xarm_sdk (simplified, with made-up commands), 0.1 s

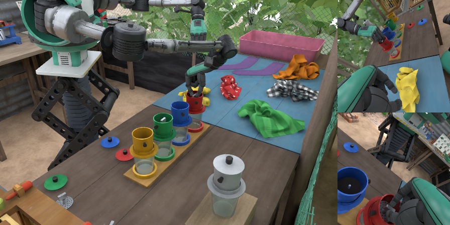R 506 -174 165, -1 0 -100, -88 48 0, 0, tips 15 36 124, 16 58 126, 7 43 74, -10 40 66, -21 39 59. L 507 196 221, 0 0 -100, 0 100 0, 5, tips 15 -32 124, 15 -61 125, 6 -44 74, -10 -40 66, -21 -39 60. Base. Camera 470 -1146 649, -6 86 -51, 100 6 -1
right.set_servo_cartesian([505.6, -173.8, 165.4, 179.9, -0.3, -118.8])
right.set_gripper_position(0)
right.move_thumb(14.7, 35.9, 124.2)
right.move_index(15.8, 57.8, 125.5)
right.move_middle(6.7, 43.2, 74.0)
right.move_ring(-9.8, 40.4, 65.9)
right.move_little(-21.2, 39.0, 59.5)
left.set_servo_cartesian([507.3, 196.3, 220.8, -179.9, 0.0, 180.0])
left.set_gripper_position(44)
left.move_thumb(14.8, -32.4, 124.5)
left.move_index(15.4, -61.2, 125.4)
left.move_middle(6.1, -43.5, 73.8)
left.move_ring(-10.1, -39.8, 66.1)
left.move_little(-21.5, -39.3, 59.6)
base.move(0.0, 0.0, 0.0)

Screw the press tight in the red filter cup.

right.set_servo_cartesian([505.2, -174.0, 162.0, 180.1, -0.6, -118.9])
right.move_thumb(14.6, 35.9, 124.1)
right.move_index(15.7, 54.2, 125.4)
right.move_middle(6.7, 43.2, 74.1)
right.move_little(-20.9, 39.0, 59.0)
left.set_servo_cartesian([507.3, 196.2, 220.7, -179.9, 0.0, 180.0])
left.set_gripper_position(45)
left.move_thumb(15.0, -32.5, 124.5)
left.move_index(15.1, -61.9, 125.3)
left.move_middle(6.1, -43.5, 74.0)
left.move_ring(-10.1, -39.7, 66.1)
left.move_little(-21.1, -39.1, 59.7)
base.move(0.1, -0.1, 0.0)
